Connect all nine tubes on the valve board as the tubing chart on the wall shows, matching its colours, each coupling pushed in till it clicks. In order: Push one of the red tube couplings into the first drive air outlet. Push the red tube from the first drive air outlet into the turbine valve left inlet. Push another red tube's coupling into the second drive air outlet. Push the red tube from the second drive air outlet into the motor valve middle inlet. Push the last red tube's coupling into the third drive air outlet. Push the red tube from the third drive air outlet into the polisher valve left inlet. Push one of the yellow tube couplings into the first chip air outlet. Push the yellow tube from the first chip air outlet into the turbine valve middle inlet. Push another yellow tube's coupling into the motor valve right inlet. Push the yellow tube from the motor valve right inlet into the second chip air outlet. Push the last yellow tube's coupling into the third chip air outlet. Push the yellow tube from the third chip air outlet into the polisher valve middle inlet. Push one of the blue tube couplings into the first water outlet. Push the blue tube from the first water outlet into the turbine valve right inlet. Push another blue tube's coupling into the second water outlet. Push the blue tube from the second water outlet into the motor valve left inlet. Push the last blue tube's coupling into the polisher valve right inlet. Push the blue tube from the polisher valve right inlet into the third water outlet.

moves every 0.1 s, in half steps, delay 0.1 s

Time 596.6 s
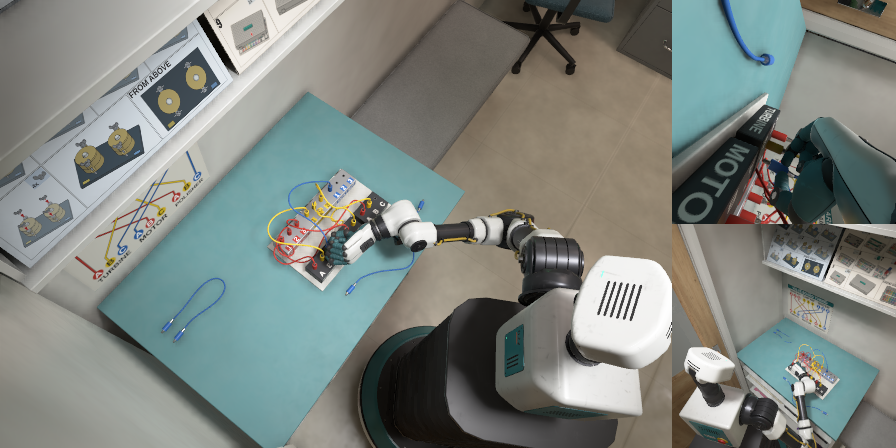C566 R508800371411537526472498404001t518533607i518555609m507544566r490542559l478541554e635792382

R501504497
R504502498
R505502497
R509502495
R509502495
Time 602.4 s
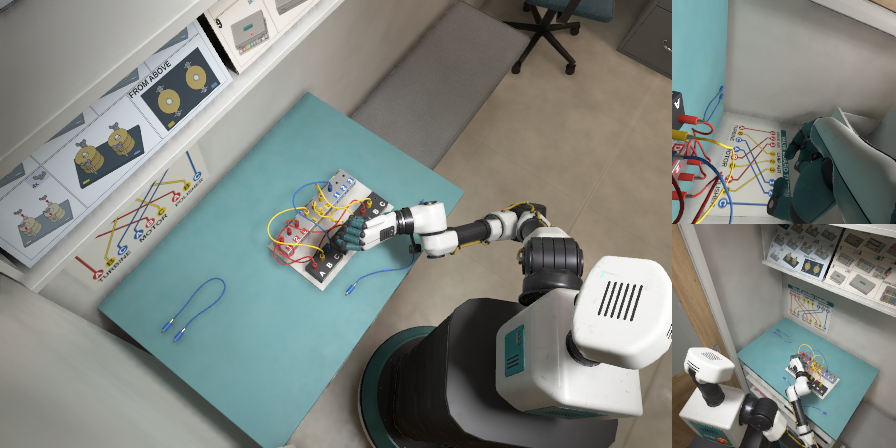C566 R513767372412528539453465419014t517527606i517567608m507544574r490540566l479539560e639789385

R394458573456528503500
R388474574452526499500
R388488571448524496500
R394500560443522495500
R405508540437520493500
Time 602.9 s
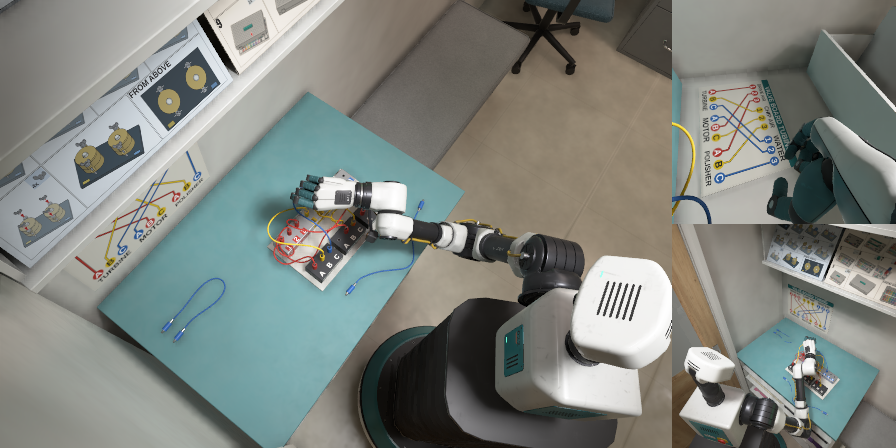C566 R487758390421543543439437452014t517527606i517567608m507544574r490540566l479539560e604797374

R419516514435518494500
R428524493436518491500
R427534478439520483500
R420542470441522475500
R417546460444522469500
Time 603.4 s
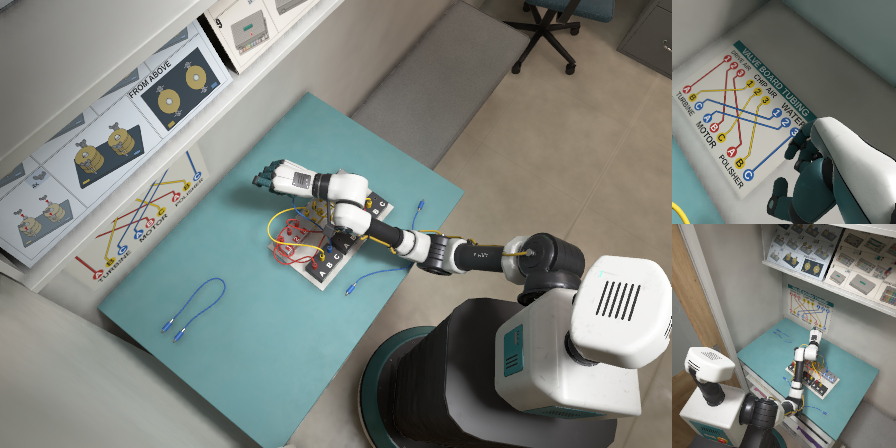C566 R466764393431569525429429501014t517527606i517567608m507544574r490540566l479539560e579792362

R421550450445520466500
R428550439450520466500
R441548436456520469500
R454542441464518476500
R471530454475514484500
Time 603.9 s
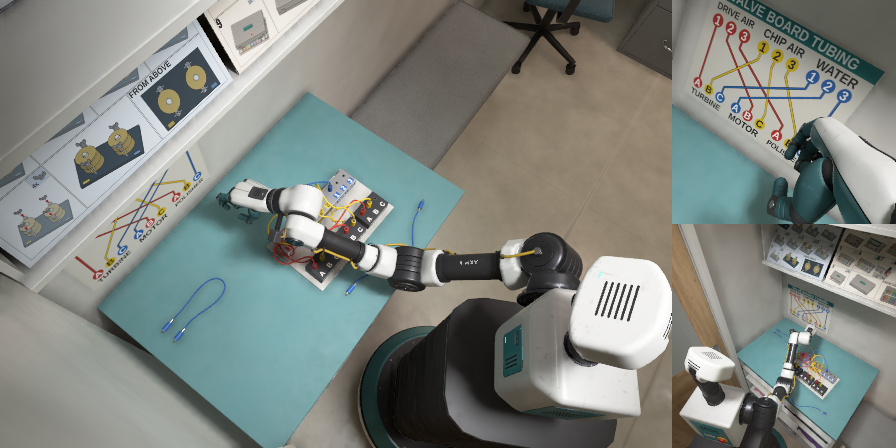C566 R448777380456590498418460540014t517527606i517567608m507544574r490540566l479539560e558778347

R488514473486508491500
hold
hold
hold
hold
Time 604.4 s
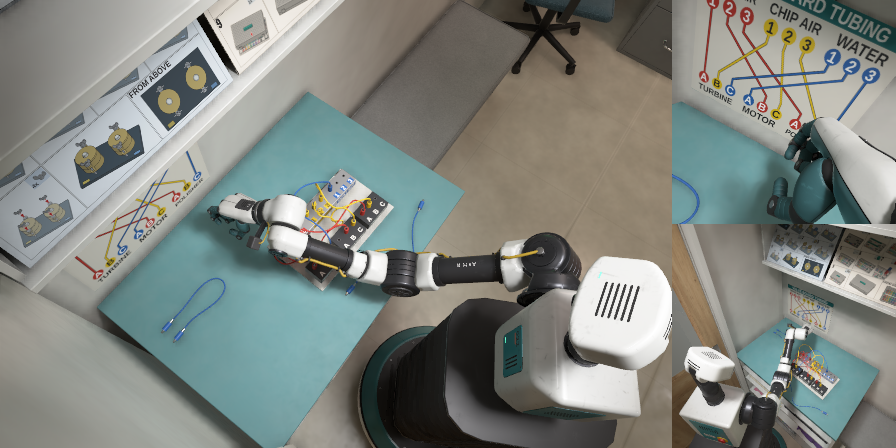C566 R444782373462592489418472550014t517527606i517567608m507544574r490540566l479539560e554774343

hold
hold
R504496500
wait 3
E499500
E485502
E459506
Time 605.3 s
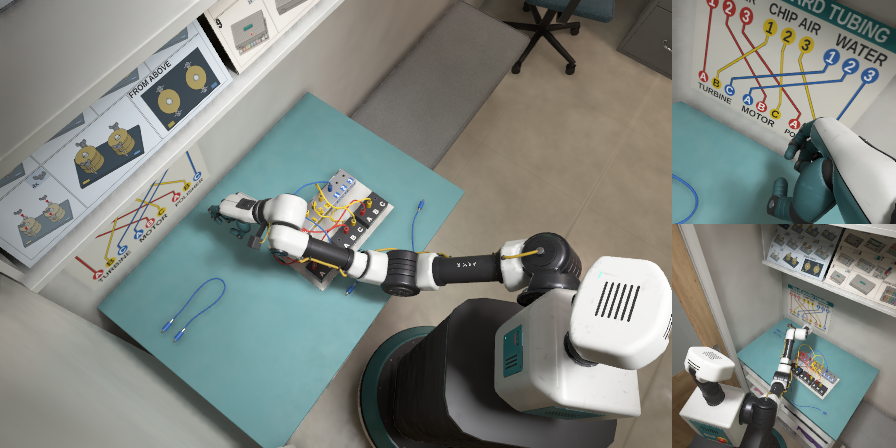C566 R445782374462592490418472550014t517527606i517567608m507544574r490540566l479539560e554774344

E431509
E415511
E422510
E448507
hold
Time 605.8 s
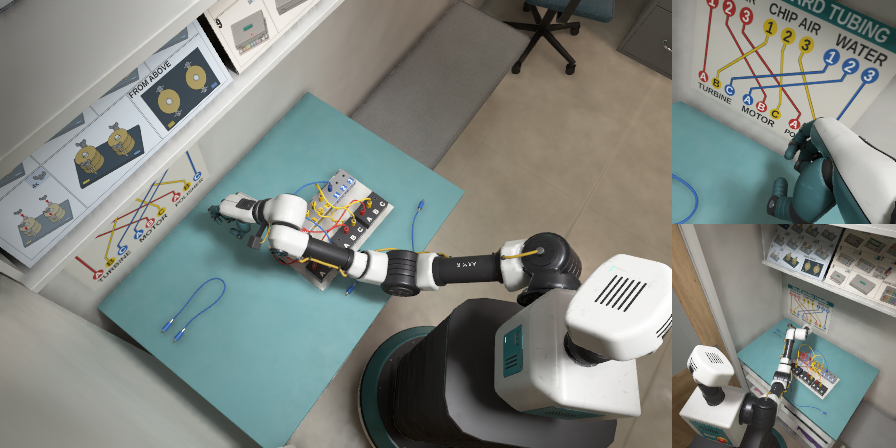C566 R445782374462592490418472550014t517527606i517567608m507544574r490540566l479539560e554774344

hold
hold
hold
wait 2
B501501501
B506508511
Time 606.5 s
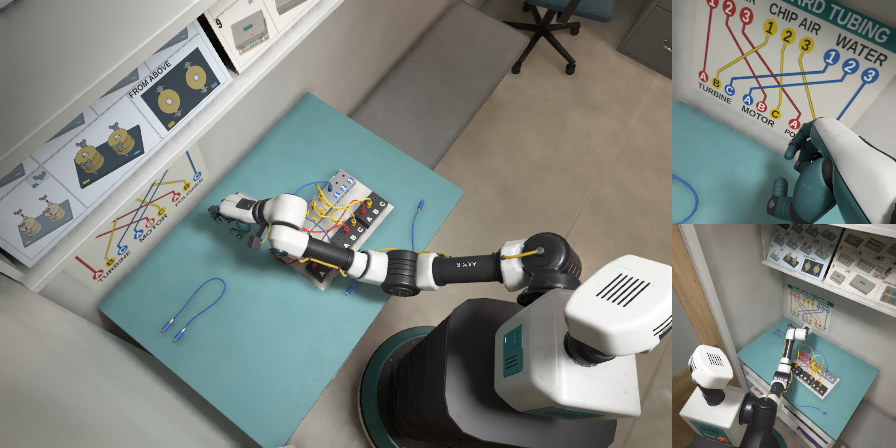C566 R445782374462592490418472550014t517527606i517567608m507544574r490540566l479539560e554774344

B514520527
B522531540
B525535546
B523533542
B516522529
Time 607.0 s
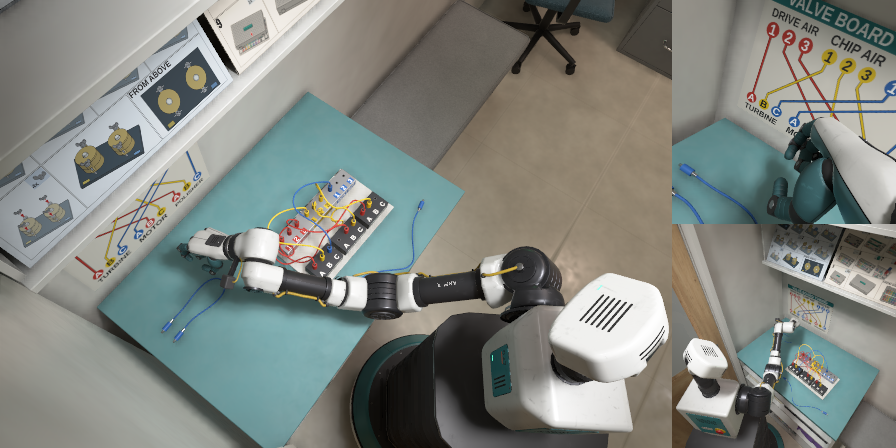C566 R427782343464592486413472541014t517527606i517567608m507544574r490540566l479539560e539774325

hold
hold
hold
R500500500500500500500
R492502486
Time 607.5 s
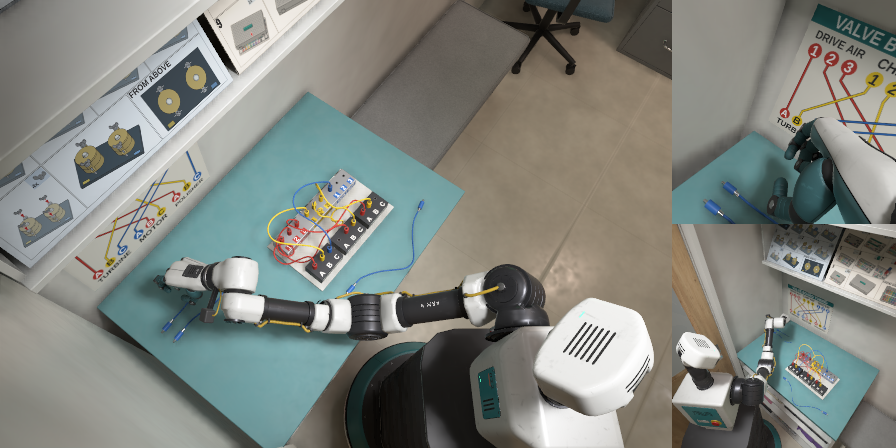C566 R421781330464592484411472536014t517527606i517567608m507544574r490540566l479539560e533775317

hold
hold
hold
hold
hold
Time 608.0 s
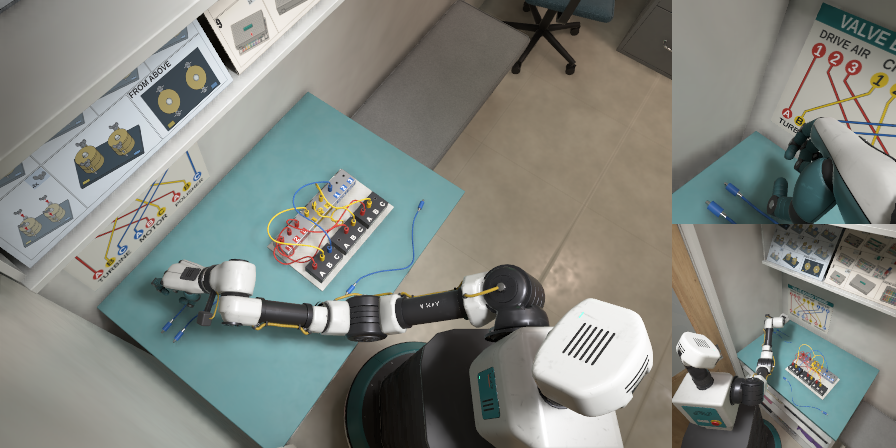C566 R420782328464592484411472536014t517527606i517567608m507544574r490540566l479539560e533774316

hold
R502532484485506495500
R504568475471510489500
R505594468459514486500
R507592466459516486500
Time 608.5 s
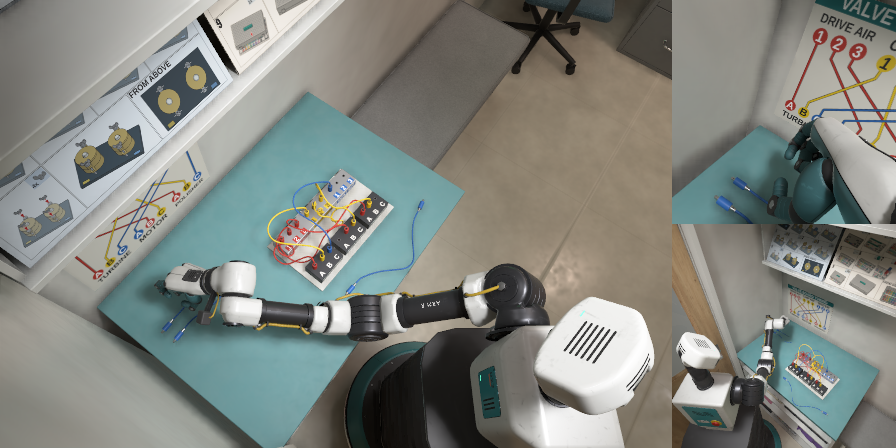C566 R420789326467591477412479542014t517527606i517567608m507544574r490540566l479539560e533775316

R508580471464514488500
R509562475472512491500
R506532486485506495500
R504510493
hold
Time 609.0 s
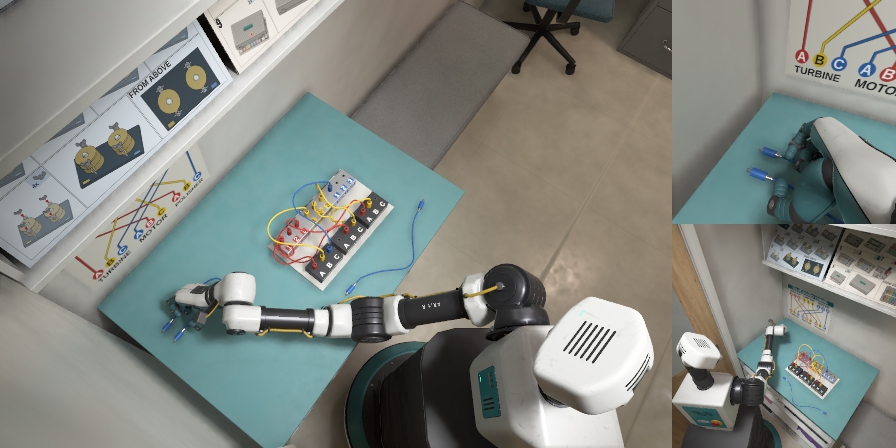C566 R421807319472585456416500554014t517527606i517567608m507544574r490540566l479539560e535778316

R501494499500500500500
hold
R495506489500504500500t500502500i500498499
R482528473500510500500t501508498i502492497m500500498r500500498l500500498
R477542464500512500500t500503499i500497499m499500500r499500500l501500500
R483544467t501509497i501492497m500500498r500500498l500500498
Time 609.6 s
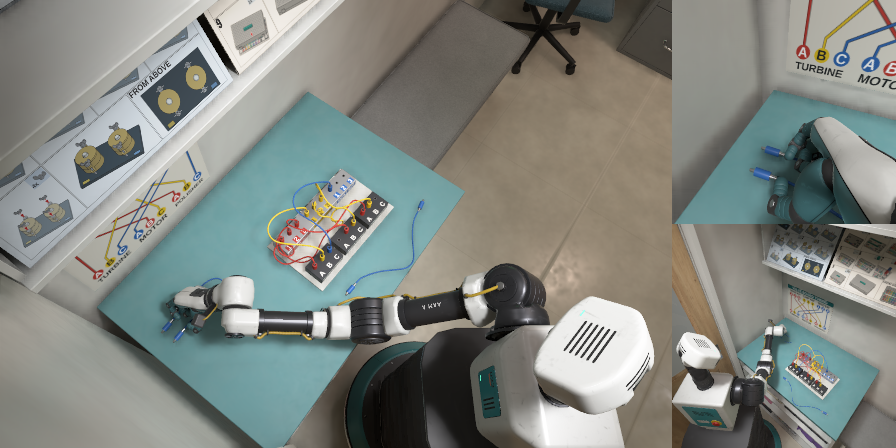C566 R420809317470585456417501556010t517529606i518564607m507544573r490540566l479539559e534776314

R492534480t500499501i500499501m500500501r500500501l500500501
R502522490t501505498i501494498m500500499r500501498l500500499
R504508496t500496502i499505502m500500502r500500502l500500501
R507502496i499505502
R507504496t499496502r500500502
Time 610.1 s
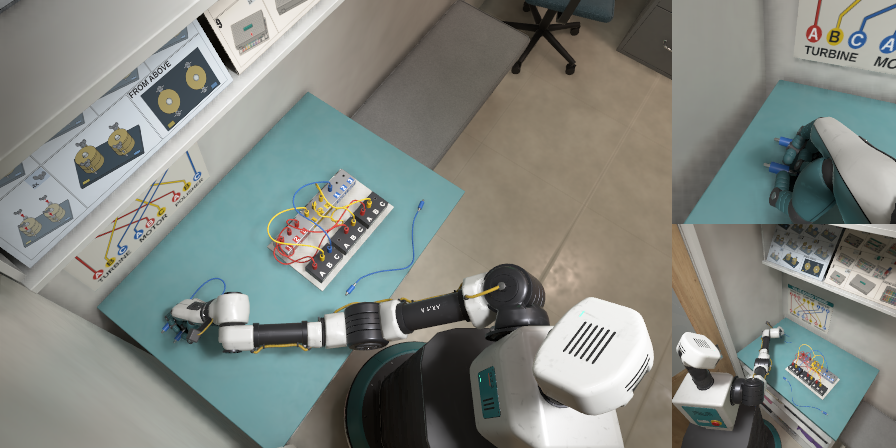C566 R417817313469585457419500559002t518534604i519559606m506544573r490540564l478539558e533773311

R506502497
R504502499
hold
hold
Rt500505500i501495500
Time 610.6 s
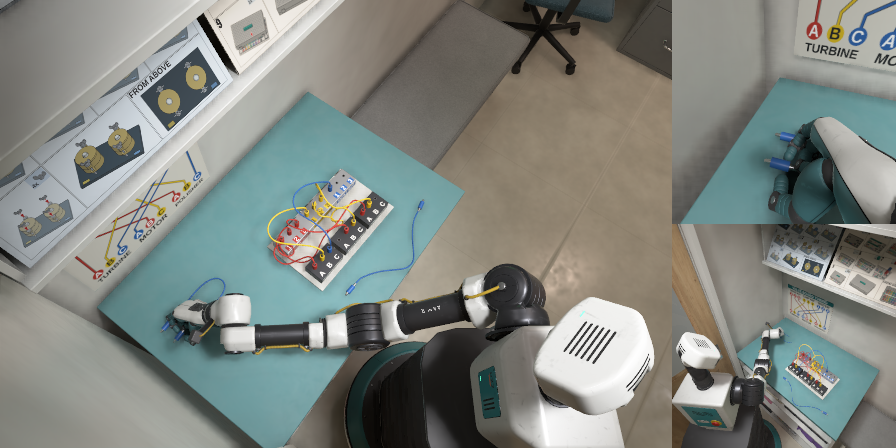C566 R418818313469585457419500559008t518530606i518564608m507544574r490540566l478539559e533774311

hold
hold
Ri500495500
Rt500498499i500498499
Rt500501498i500496498m500500498r500500498l501500499
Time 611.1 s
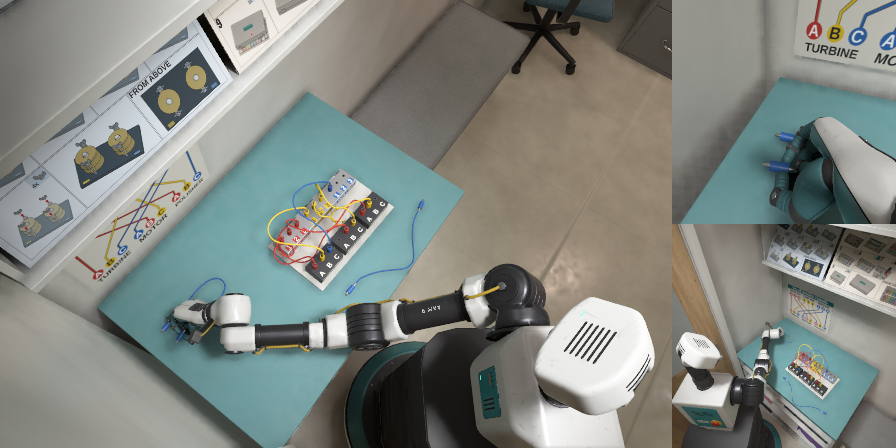C566 R418818313469585457419500559002t518534607i518559608m507544574r490540566l478539559e533774311

Rt500505497i501494497m500500497r500500497l501500497
Rm500500497
Rm500500497r500500497
Rm500500497r500500497l501500498
Rt500504499i501496499m500500497l501501498
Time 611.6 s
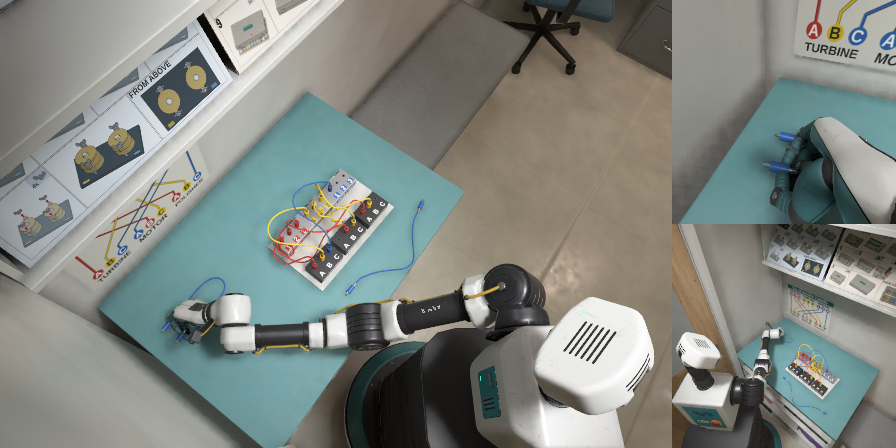C566 R418819313469585457419500559001t518534606i519557607m507544570r490540563l479539556e533774311

Ri501496498m500500497r500500497l500501498
Rt500505498i501495498m500500497l500500498
R500494497i501494497m500500497r500501497l500500498
R502480496m500500497l500501498
R501460499i500495498m500500497r500501498l500501498
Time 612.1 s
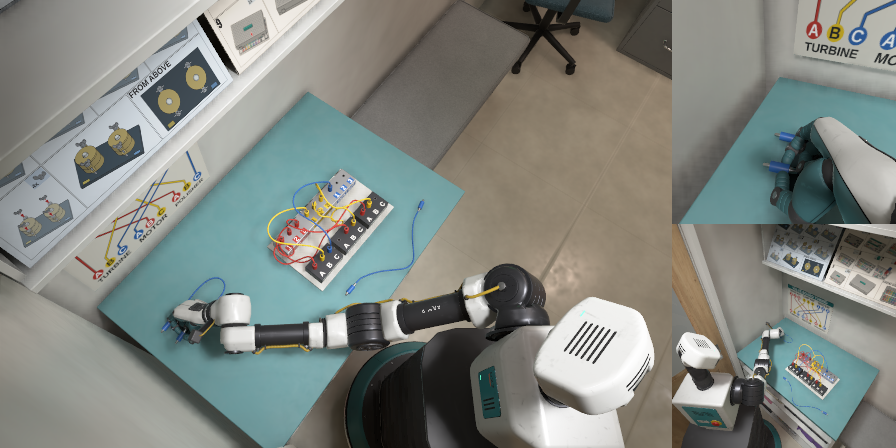C566 R418818313469585457419501559001t518534606i519557607m507544566r490541559l479540553e533774311

R500434500t500503499i500497499m500501498r500501498
R497412500t500502499i500498499m500501500r499501500
R489392497499500501500m500500502l500500501
R482380498m500500503r500500502l500500502
R477376499499500501500
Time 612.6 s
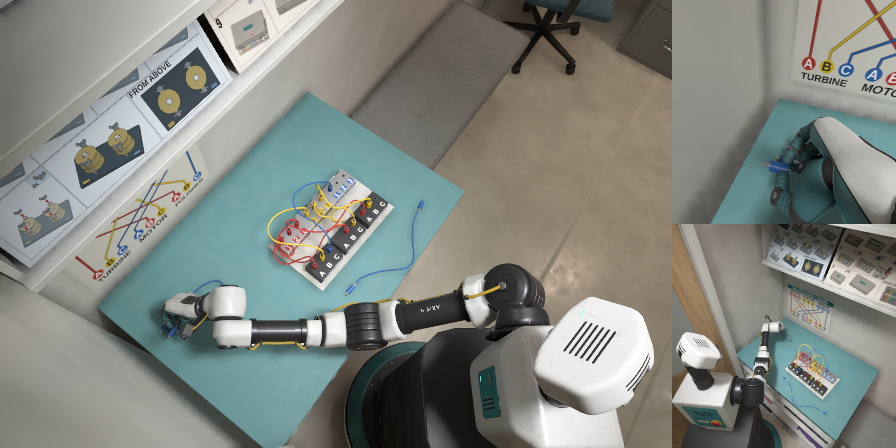C566 R416799313469584456419500559002t518534606i518558608m507544565r490542558l478541552e532772311

R482374501497502500500
R484372501
R487372501499500501500
R490372498497500503500
R493376498497500503500
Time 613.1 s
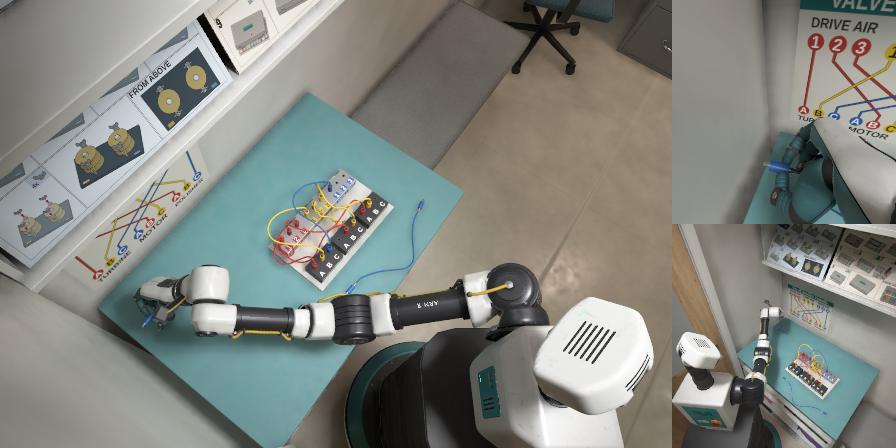C566 R411769313468583455420501560002t518534606i518558608m507545566r490542559l478541553e523757311

R496380498497500503500
R499392501497500503500
R500408500498500504500
R503428500498500504500
R503458497
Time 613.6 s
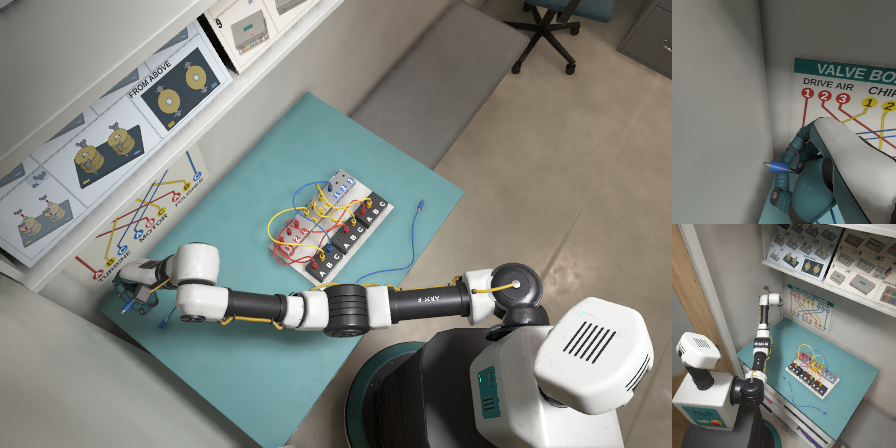C566 R410743314465581453420500560002t518534606i518558608m507545566r490542559l478541553e518741312

hold
hold
hold
hold
hold
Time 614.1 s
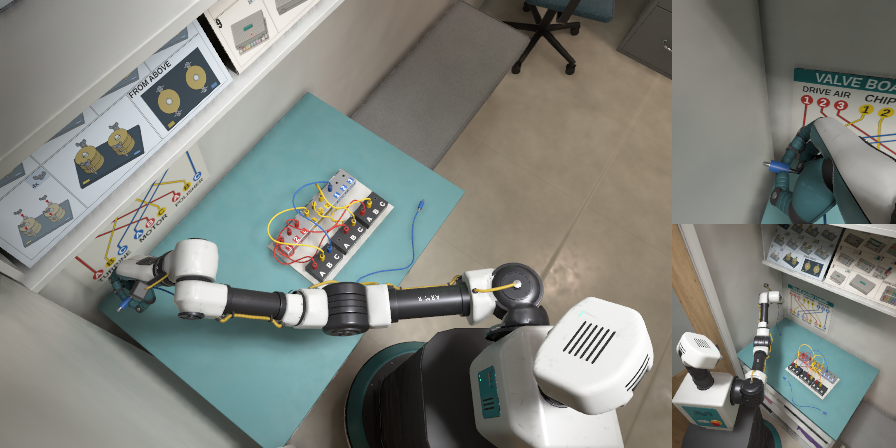C566 R410740314465581453420500560002t518534606i518558608m507545566r490542559l478541553e518738312

R504496496
hold
R504496496
hold
hold
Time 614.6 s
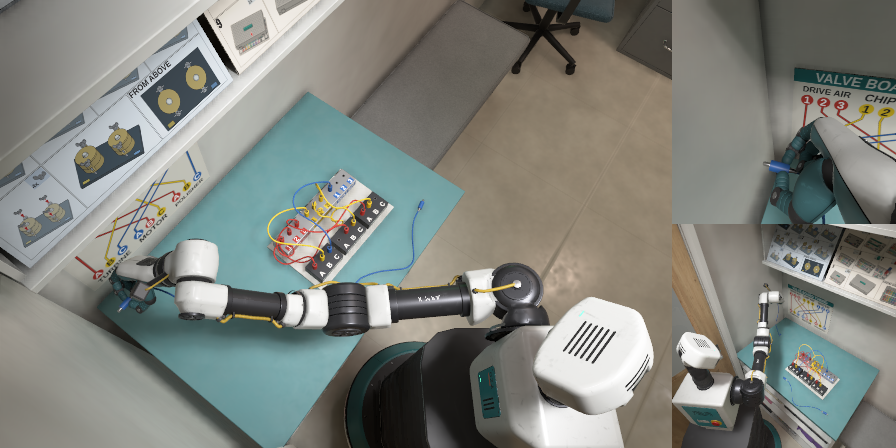C566 R410740313465581453420500560002t518534606i518558608m507545566r490542559l478541553e518739312

hold
E508500
E531501
E558501
E575501
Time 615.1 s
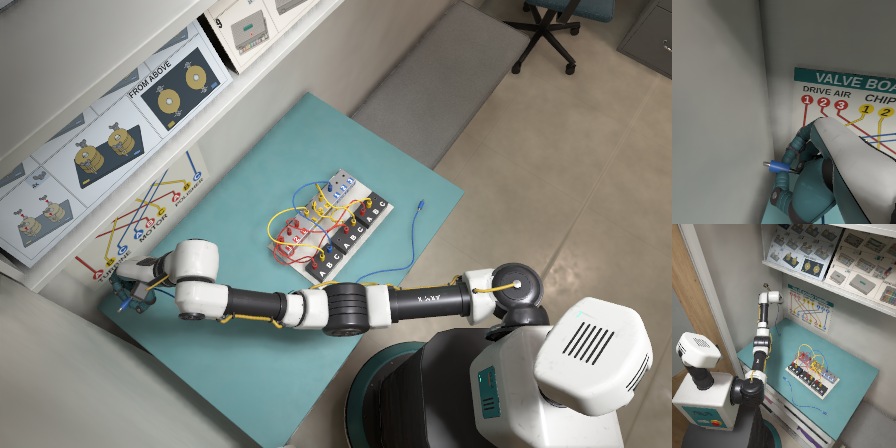C566 R410740313465581453420500560002t518534606i518558608m507545566r490542559l478541553e518739312

E571501
E547501
hold
hold
hold
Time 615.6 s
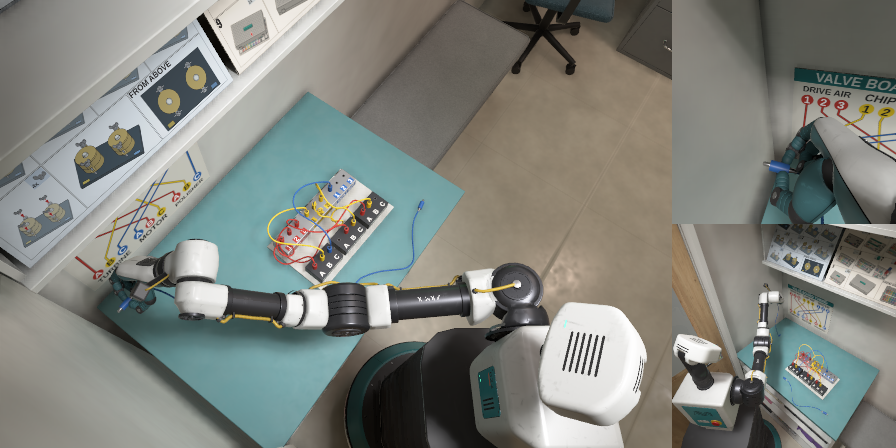C566 R410740313465581453420500560002t518534606i518558608m507545566r490542559l478541553e518739312

hold
hold
hold
B500500499
B496495493
